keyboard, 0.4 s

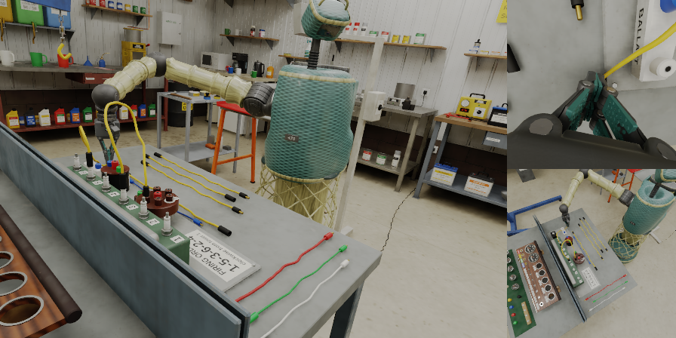R -501 434 1154, 0 100 0, -89 0 -45, 0. Base. Camera 467, 4 34 94, 99 -11 0

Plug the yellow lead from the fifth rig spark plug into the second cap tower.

> r23
